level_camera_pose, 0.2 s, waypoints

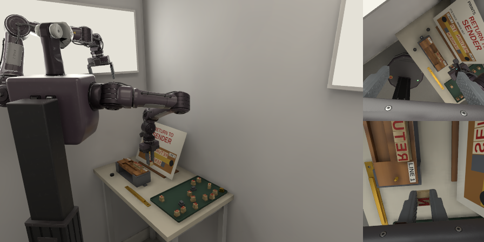R -191 605 1256, 0 100 -1, 74 0 67, 19. L -456 126 1365, 10 99 12, 99 -10 3, 110. Base. Camera 738, 0 28 96, 100 1 0
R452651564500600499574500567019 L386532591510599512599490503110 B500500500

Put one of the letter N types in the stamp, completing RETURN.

R439651574500600500575500566011 L386531591
